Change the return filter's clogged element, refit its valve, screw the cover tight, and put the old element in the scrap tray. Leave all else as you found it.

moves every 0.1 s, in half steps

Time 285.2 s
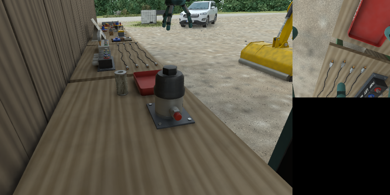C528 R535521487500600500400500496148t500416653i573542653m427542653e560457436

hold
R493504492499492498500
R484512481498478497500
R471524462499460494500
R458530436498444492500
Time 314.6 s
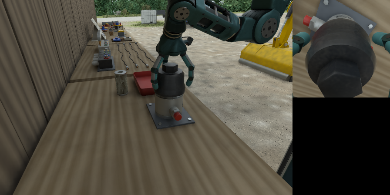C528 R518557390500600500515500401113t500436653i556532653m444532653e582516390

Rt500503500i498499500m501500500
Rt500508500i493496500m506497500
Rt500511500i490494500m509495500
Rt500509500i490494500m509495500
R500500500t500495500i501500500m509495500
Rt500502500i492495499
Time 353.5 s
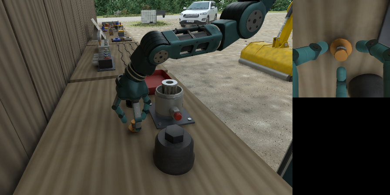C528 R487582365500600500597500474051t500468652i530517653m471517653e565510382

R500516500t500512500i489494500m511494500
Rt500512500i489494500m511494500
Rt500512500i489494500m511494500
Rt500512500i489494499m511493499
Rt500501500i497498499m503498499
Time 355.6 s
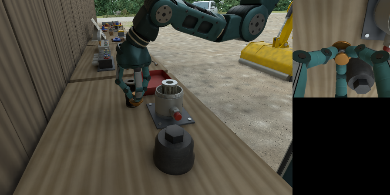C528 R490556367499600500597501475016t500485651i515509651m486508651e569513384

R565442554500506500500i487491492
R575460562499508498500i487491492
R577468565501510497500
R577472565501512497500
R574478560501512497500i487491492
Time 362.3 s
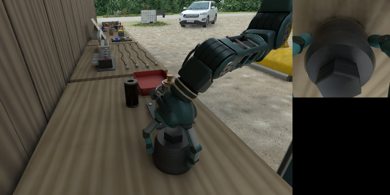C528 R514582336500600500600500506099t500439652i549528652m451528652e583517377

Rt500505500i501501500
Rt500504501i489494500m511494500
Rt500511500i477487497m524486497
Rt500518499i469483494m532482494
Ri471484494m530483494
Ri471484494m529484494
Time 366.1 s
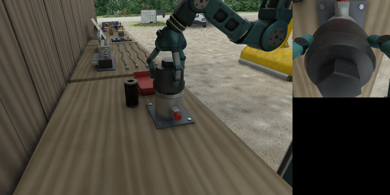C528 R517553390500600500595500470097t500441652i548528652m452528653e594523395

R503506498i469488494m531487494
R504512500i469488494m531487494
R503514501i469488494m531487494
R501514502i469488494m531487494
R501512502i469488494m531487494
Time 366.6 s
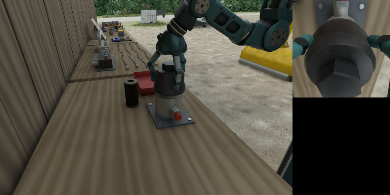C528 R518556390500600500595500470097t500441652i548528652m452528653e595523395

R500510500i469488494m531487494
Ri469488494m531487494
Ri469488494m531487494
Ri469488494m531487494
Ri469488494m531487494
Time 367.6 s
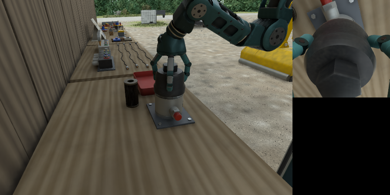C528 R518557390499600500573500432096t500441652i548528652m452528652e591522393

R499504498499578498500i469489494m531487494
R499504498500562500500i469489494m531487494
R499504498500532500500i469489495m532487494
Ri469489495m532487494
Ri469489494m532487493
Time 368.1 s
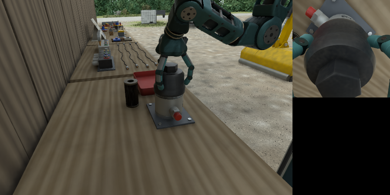C528 R518557390499600500538500408096t500441652i548528652m452528652e585520391

Ri469489494m531487494
R499506498t500509500i484494499m516494499
R499506498500498500500t500500501i500500501m500500501
Rt500499500i501500500m499500500
R499504498500496500500t500499500i501501500m499501500
Rt500498500i501501500m499501500
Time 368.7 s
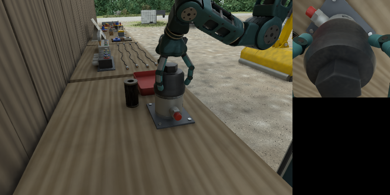C528 R518557390499600500540500408101t500439653i550529652m450529653e585520391

R500502500499496498500t500498500i502501500m498501500
R500488500500492500500t500492500i508505500m493504500
R500464500500486500500t500488500i513507500m488507500
R499442498500478500500t500483500i515509500m485509500
R496426498500472500500t500485500i515509500m484509500
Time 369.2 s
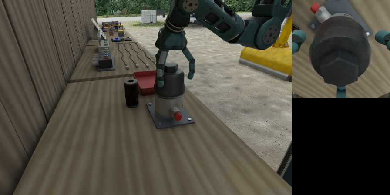C528 R517551389500600500550500413128t500426653i562536653m439535653e584520391

R483438487500468500500t500491500i511506499m488507499
R464468473500466500500t500494499
R455494467500468500500t500498500i502501500
R455508467500472500500
R468516475500478500500
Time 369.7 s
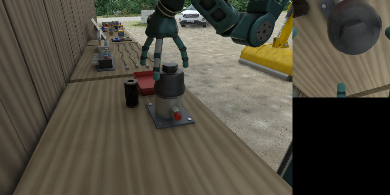C528 R509543383500600500573500432148t500415653i573542652m427542652e577517388

R486520490t500501500
R499514498
R501506502
hold
hold
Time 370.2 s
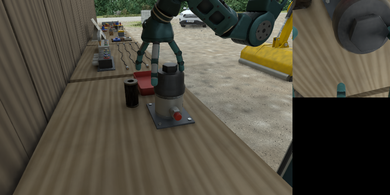C528 R507545382500600500576500435148t500416653i574542652m427542652e576517388

R490506492
R479506482
R469504474i497498501
R461502473i494497503
R453504482i493496503
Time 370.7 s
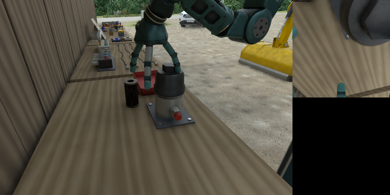C528 R501546377501600500576500435148t500416653i579545650m427542652e571514385

R448502500i491495504
R452502521i489494505
R460502542i489494505
R479506556i491495504
R499508558
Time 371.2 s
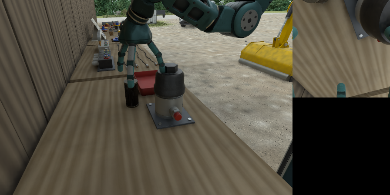C528 R490546382501600500575499434148t500416653i572542653m427542652e563510386

R519508549
R535510540i496498501
R547510525i499499501
R553512509i501501500
R552514488i503502499
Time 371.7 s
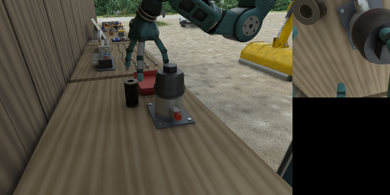C528 R498545391501600501576500435147t500416653i567538655m427542652e570514390

R549514469i505503498
R533510451i502501499
R514506444
R491506449
R473506458
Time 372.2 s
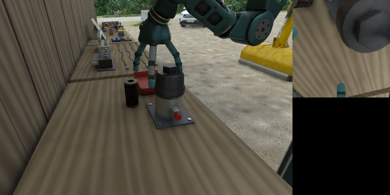C528 R504547380500600501576500436148t500416653i576544651m427542652e574516387

R460504474i494497503
R453502490
R452502509i491495505
R455502526i490494505
R465504546i490494504
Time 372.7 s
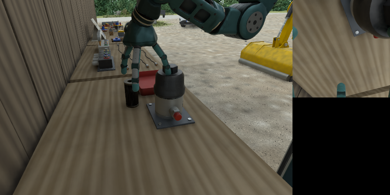C528 R493547377501600500575500434148t500416652i574543652m427542652e565511384

R481508559i492495503
R504508559
R524508549i495497502
R540510534
R550512518i499499501
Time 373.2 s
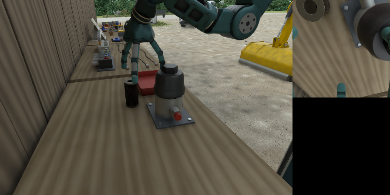C528 R494546390501600501576500435148t500416653i568539654m427542652e567513389

R552512500i501500500
R553514483i502501499
R545512462i503502499
R527508450498502504500
R505506445
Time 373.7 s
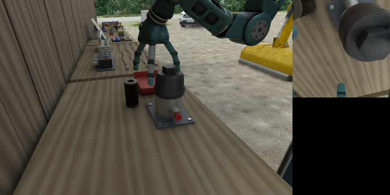C528 R505547385501600500577500436148t500416653i575543652m427542652e575517389

R485506450
R466506462
R454506477i493496503
R450504496i491495504
R452502514i489494504
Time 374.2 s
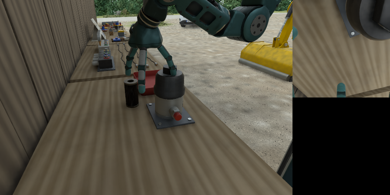C528 R497548376501600500576499435148t500416652i578545650m427542652e568512384

R460504535i489494505
R469506553i490494504
R490508559
R510510557
R531510545i495497502
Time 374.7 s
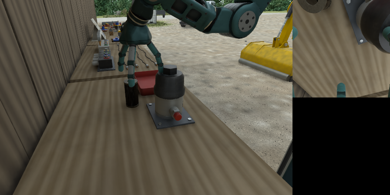C528 R491547387501600500576499435148t500416653i570540653m427542652e565511388

R543510530i497498502
R551512513i498499501
R553514497i501500500
R545514485i502501499
R535510480i502501500
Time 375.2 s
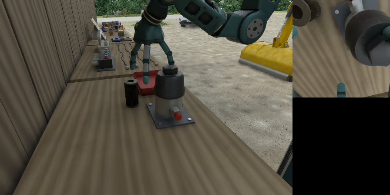C528 R502548390502600501577499436148t500416653i572541653m427542652e574516390

R525494491
R522482500i499500501
R513484506
Ri501501499
hold
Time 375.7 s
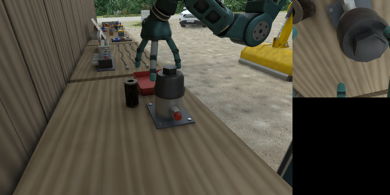C528 R506545389500600500576500435148t500416653i571541654m427542652e577517390

hold
R521500503500490500500t500503500i499499499m503498500
R543502504500478500500t500509500i494496499m508495500
R554510506500470500500t500512500i491495500m511494500
R550522508500468500500t500510500i490494500m510494500
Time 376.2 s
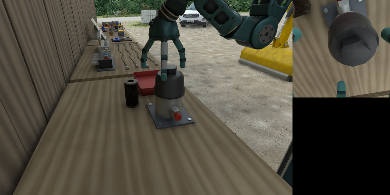C528 R513546390500600500585500447135t500424653i566538653m435538653e585520392

R532542506500468500500t500507500i490494500m510494500
R513556501500468500500t500505500i490494500m510494500
R502556499500472500500t500505500i490494500m510494500
R497546499500478500500t500506500i490494500m510494500
R500526500500486500500t500507500i490494500m510494500
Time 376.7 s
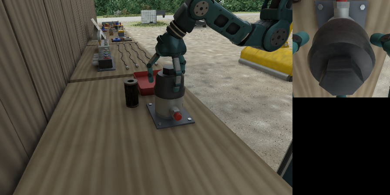C528 R517558390500600500596500471106t500435653i551530653m449529652e596523395

R501508502t500508500i495497500m500500501
Rt500509500i501501500m499501500
Rt500509500
Rt500503500i491495500m510494500
Rt500515499i473484496m529484496
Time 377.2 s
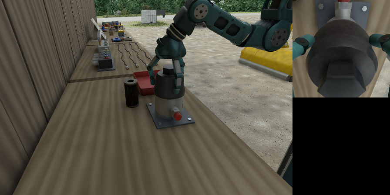C528 R517560390500600500596500474100t500443653i550529653m449530652e596523396

Rt500528495i458476487m544475487
Rt500533494i455475485m546474484
R500500500500504500500i456475485
R500500500500522500500
R500500500500542500500i456476485
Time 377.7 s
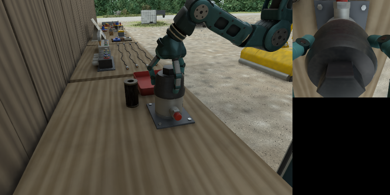C528 R518560390500600500594500467096t500444653i548528652m451528653e596523395

R500500500500552500500i456476485
R500500500500554500500
R500500500500554500500
R500500500500550500500
R500500500500532500500i456476485
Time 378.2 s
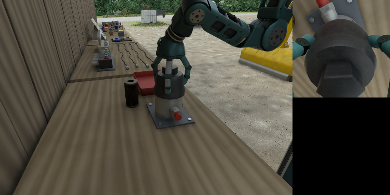C528 R518560390500600500571500430096t500443653i548527652m451528652e591522393

Ri457477486m544475486
Rt500533494i457477486
Ri457477486
Rt500525497i467482492m534480492
Rt500509500i488494499m512493499
Rt500499500i501500500m499500500
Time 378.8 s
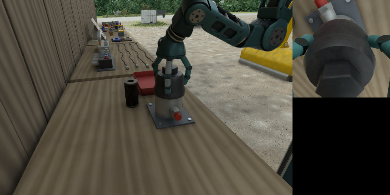C528 R518560390500600500571500430097t500442652i547527652m451528652e591522393

R497500502500516500500t500499500
R496498500500510500500t500499500i502501500m499500500
Rt500498500i501501500m499500500
R498496501500502500500t500495500i505503500m497502500
R500476500500498500500t500494500i507504500m494504500
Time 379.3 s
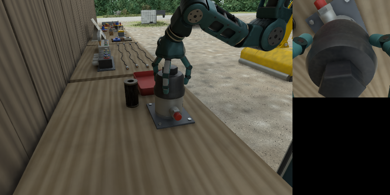C528 R517559390500600500568500426104t500439653i552530652m447530652e590522393

R502448499500494500500i507504500m495503500
R500424500500490500500t500498500i503502500m498501500
R497410502500488500500
R477414512499490498500
R456430523499492498500
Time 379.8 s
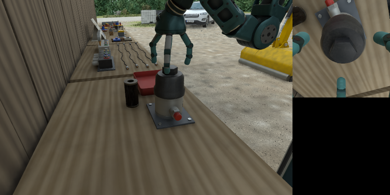C528 R516540391499600500574500432115t500435653i557533653m443533652e582519392

R433462536
R416492544
R410504548500498500500
R410508548
R411516547501496502500
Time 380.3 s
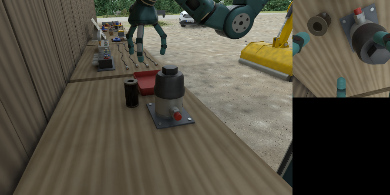C528 R494536403501600500576499435115t500435653i557533653m443533652e564511395

R420530542501494502500
R446558527499492503500
R472582515499490503500
R492578505501490502500
R500558500502492503500
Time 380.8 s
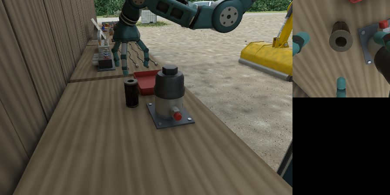C528 R481551410501600500580499441115t500435653i557533653m443533652e559508398

R503532498
hold
R500502500498500501500
hold
R500500500
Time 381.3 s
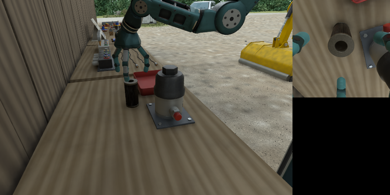C528 R481555410500600500582500442115t500435653i557533653m443533652e561509398

R502502499t500505500i498499500m503499500
R500514500t500511500i493496500m507496500
R498530501t500513500i490494500m511494500
R498540501t500508500i490494500m511494500
R498544501t500504500i490494500m511494500
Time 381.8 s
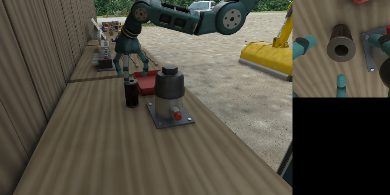C528 R481560410500600500582500442092t500447653i548528652m453527652e561510398

R500536500t500502500i490494500m510494500
R501524502t500504500i490494500m510494500
R500512500t500507500i490494500m510494500
R500504500t500512500i490494500m510494500
Rt500512500i489494500m510494500
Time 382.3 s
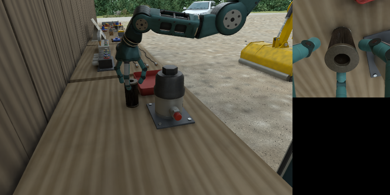C528 R481566410500600500582500442065t500455653i534520653m467519652e562510398

Rt500512500i489494500m510494500
Rt500512500i491495500m499500500
Rt500512500i501500500
Rt500502499i494496497m507496497
Rt500505497i487493495m516491495
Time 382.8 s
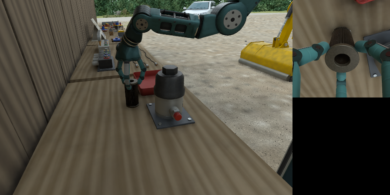C528 R481566410500600500582500442051t500468653i530517653m470518653e562510398

Rt500509495i479488491m522487492
Ri480489492
R501486502i480489492m520489492
R501460502i480490492m519490493
R505438516500504500500i480490492m519490493
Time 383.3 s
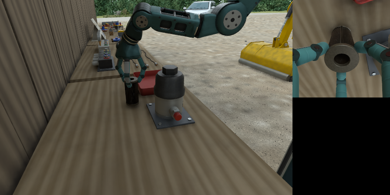C528 R481563410500600499581500442049t500468652i529517653m472516652e562510399

R515426538500508500500i480490492m519490493
R525438562500514500500
R534466583500520500500
R538486594502524499500i480490492m519490493
R539494598502524499500i480490492m519490493
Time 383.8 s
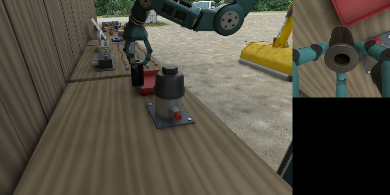C528 R489550428499600500572500430049t500468652i529517653m472516653e564511405

R538496597500524500500i480490492m520490493
R538498594500524500500i480490492m520491493
R538500594500524500500i480490492m520491493
R538502594502524499500i480490492m520491492
R535520585502522499500i480491492m520491492
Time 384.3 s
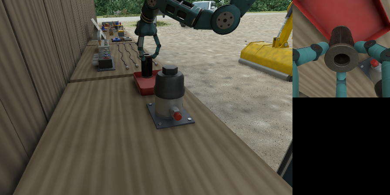C528 R499550454499600500554500416049t500468652i529517653m472516653e567511415

R527548568500518500500i480491492m520491492
R519560545500510500500i480491492m520491492
R508552521502504499500i480491492m520491492
R502538503i480491493m520491493
R499526498i480491493m520491493
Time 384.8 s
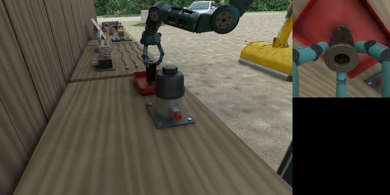C528 R503563464500600500547500412049t500468652i529517653m472516653e570512418

R502516499i480491493m520491493
Ri479491492m520492492
Ri480491492m520492492
R500500500i479492492m520492492
Ri480492493m520492493
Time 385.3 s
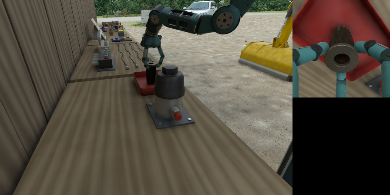C528 R503565464500600500547500412049t500468652i529517653m472516653e570512418

Rt500505499i489496497m511496497
Rt500501500i499500500m501500500
R500500500500498500500t500499500i501500500m499500500
Rt500498500i501501500m499501500
R500502500500498500500t500498500i501501500m499501500
R499500498500496500500t500497500i502501500m498501500
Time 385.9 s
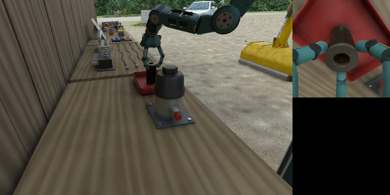C528 R503565465500600500548500412054t500465652i531518653m470517653e570512418

R499484498t500491500i507504500m492504500
R500458500t500483500i511507500m488507500
R500430500t500482500i514508499m485509499
R500408500t500482500i516509499m484509499
R500408500i513507499m487507499
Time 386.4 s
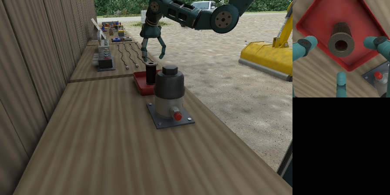C528 R503551464500600500549501413090t500445652i545526653m455526653e568511419

R500426500
R500454500m496502500
R500480500
hold
hold
